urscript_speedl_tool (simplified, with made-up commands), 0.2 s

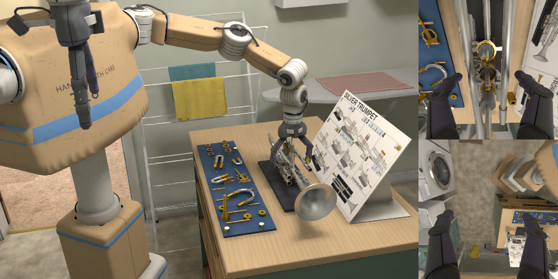R -200 215 594, 0 100 0, -17 0 99, 126, tips 0 -74 146, 0 74 147. L 234 677 1177, 0 100 1, 99 0 16, 100, tips 0 59 146, 0 -58 147. Base. Camera 784, -3 44 90, 100 6 0

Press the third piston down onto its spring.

right: speedl(in_tool([0.003, 0.006, -0.002, 0.00, 0.00, 0.00]), a=5)
right: rq_move(0)
right: set_thumb([0.000, 0.000, 0.000])
right: set_index([0.000, 0.000, 0.000])
left: speedl(in_tool([0.002, 0.000, 0.073, 0.00, 0.00, 0.00]), a=5)
left: rq_move(53)
left: set_thumb([0.000, 0.000, 0.000])
left: set_index([0.000, 0.000, 0.000])
set_base([0.000, 0.000, 0.00])
